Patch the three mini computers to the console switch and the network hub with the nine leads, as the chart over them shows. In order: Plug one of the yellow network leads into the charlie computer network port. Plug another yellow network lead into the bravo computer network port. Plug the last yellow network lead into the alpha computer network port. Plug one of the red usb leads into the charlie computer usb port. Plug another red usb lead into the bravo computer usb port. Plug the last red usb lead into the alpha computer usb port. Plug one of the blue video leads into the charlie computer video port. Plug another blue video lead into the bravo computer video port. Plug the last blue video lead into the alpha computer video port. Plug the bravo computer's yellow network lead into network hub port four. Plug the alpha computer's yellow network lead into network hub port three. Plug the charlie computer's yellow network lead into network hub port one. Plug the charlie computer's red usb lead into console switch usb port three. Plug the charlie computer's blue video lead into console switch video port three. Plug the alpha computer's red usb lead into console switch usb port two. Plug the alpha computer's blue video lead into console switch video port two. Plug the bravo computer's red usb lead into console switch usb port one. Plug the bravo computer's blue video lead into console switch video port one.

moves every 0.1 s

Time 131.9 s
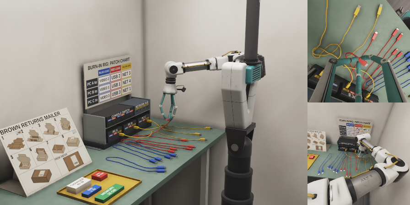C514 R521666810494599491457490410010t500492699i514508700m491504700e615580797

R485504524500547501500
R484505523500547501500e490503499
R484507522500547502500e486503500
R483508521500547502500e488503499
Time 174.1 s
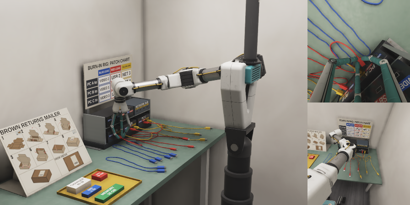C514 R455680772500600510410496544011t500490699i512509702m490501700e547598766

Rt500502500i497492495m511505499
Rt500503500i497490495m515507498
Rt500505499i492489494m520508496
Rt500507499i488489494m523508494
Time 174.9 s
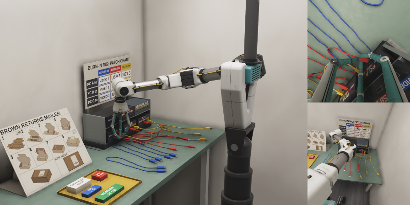C514 R456680771500600510410496544011t500495700i520501700m498511700e548598766

R510501494t500496499i484507498m497489498
R507500496t500495500i476508497m493482498
Ri473506495m493482497
Ri473504493m503485495
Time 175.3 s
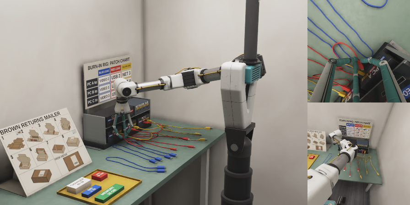C514 R458681770500600510410496544010t500491699i502510699m487493698e550599768

Ri483497494m511498497
Rt500501500i502496500m510508500
Rt500501500i517495504m506512502
Rt500498500i520499505m496514502
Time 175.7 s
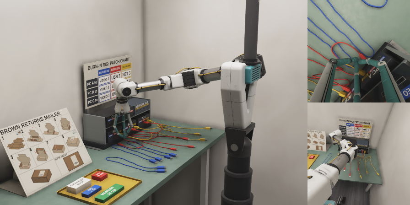C514 R458681770500600510410496544002t500492699i501506698m492499699e550599768

Ri519503502
Ri515506501m494506500
hold
Rm499501500
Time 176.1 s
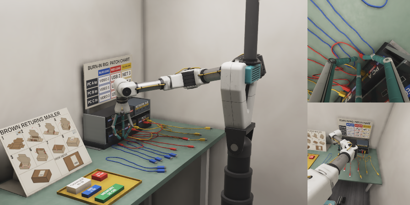C514 R458681770500600510410496544019t500489699i519511699m487508699e550599768

hold
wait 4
R506495495e504496505
R512490492
R523479486
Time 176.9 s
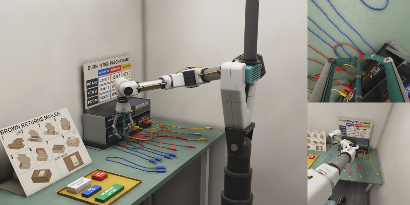C514 R460679769500600510410495544020t500489699i519511699m487508699e551598770

R533469481499500500500
R542457476497500500500
R547449473495500500500
R548445473494500499500e534481527
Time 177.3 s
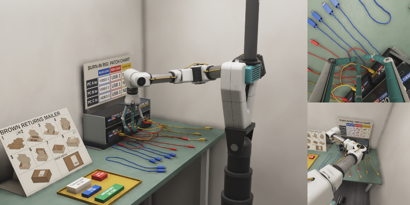C514 R474665761499600507410496544020t500489699i519511699m487508699e562595779

R546444473494500499500e530479523
R540450476495500499500e524480518
R534458480496500499500
R524469485497500498500
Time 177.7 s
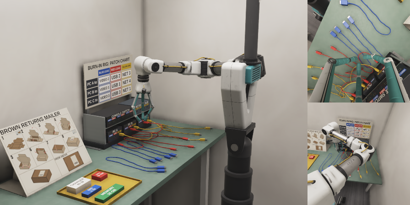C514 R488649753499600501410498544020t500489699i519511699m487508699e572589786

R516479490
R507488494
hold
hold
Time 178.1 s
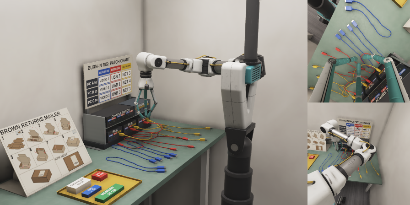C514 R490645751500600500410500544020t500489699i519511699m487508699e573587787

hold
Rt500514496i506503500m486508500
R501499498t500526489m481511502
Rt500525489m476514504
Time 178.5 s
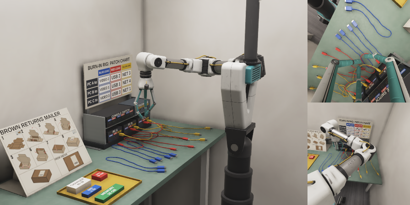C514 R490645751500600500410500544034t500509692i524514699m471516701e573587787

Rt500518491m476514502
Rt500508496m475514500
Rm475514498
Rm481511498
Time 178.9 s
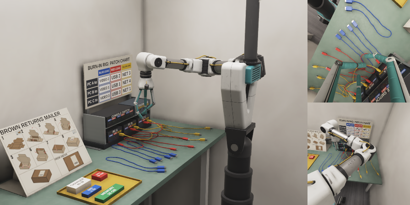C514 R490645751500600500410500544067t500521686i525514699m440534702e573587787

Rm487508499
Rm490506500
Rm492505500
Rm492505499
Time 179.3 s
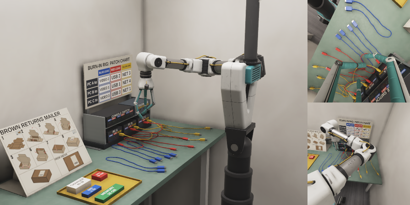C514 R490645751500600500410500544078t500521686i525514699m426543701e573587787

Rm491505499
Rm492505499
R500499499m495503499
R498503499500499501500
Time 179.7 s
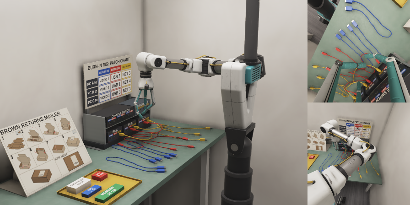C514 R490645751500600500410500544084t500521686i525514699m417548700e573587787

R496509500499496501500
R492518502498488501500
R489526504497477501500
R485533506496467501500
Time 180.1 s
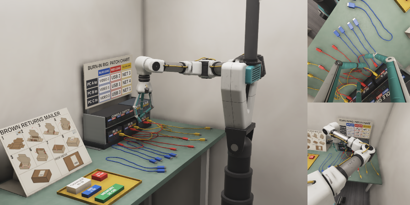C514 R487652752500600497404500528085t500521686i525514699m417548700e573589787

R484537508495459501500
R483539509495456501500
R483539510494455501500
R483541511495458500500e486511489
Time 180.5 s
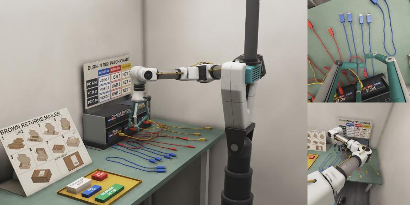C514 R482665755502600490403500477085t500521686i525514699m417548700e570595784

R483541511496463500500
R484538511498476500500
R488533510499488500500
R491523507
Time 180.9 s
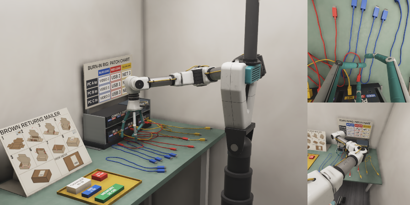C514 R477679759506599488412500452085t500521686i525514699m417548700e564598779

R495515505
hold
R500503500
hold
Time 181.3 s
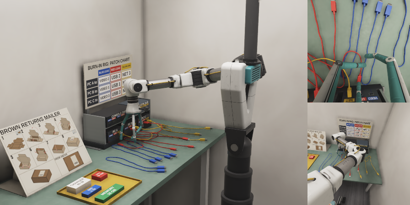C514 R475682761506599488413499451085t500521686i525514699m417548700e563600778

hold
hold
R500503498
R500507496
R500510495
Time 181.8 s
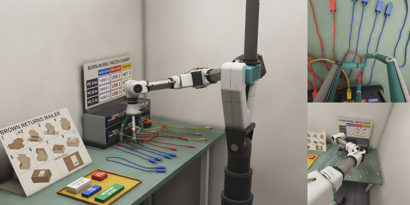C514 R476684760506599488413499452085t500521686i525514699m417548700e563601778

R500509495
R500507496
R500506497
R500504498
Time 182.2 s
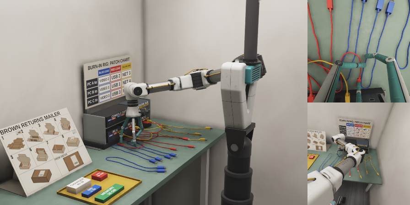C514 R475686759506599488412499452085t500521686i525514699m417548700e563602777

R500503498
hold
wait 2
Rm499500500
R501500499
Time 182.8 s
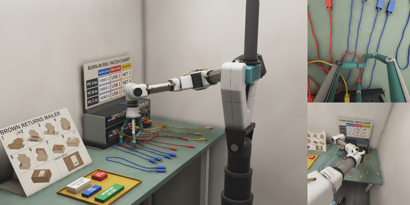C514 R475687759505599489412499452085t500521686i525514699m416548699e563603777

R503500498
R505500497
R509500494m501500501
R513499493m503499501
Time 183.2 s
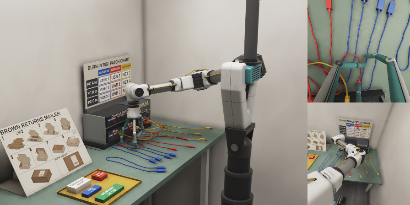C514 R477687758505599489413499452087t500521686i525514699m414550699e564603777

R515499491m506497502
R516499491m508495503
R515499491m507495502
R515499491500500500500m500499500e512498507
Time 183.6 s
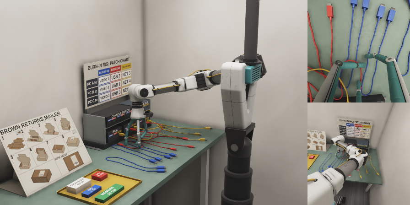C514 R482688756505599489412499452081t500521686i525514699m422545701e568604780

R515498491m496502499
R516499490m495503498
R515499491m497502499
R514499491
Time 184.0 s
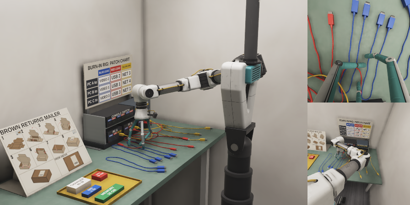C514 R487688753505599489413499452085t500521686i525514699m417548700e572604782

R511499493
R508499494
hold
hold
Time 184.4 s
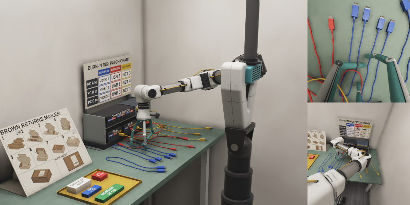C514 R490688751505599489413499452085t500521686i525514699m417548700e574604783

hold
R503498498
R507498496
R512499494
R517499492
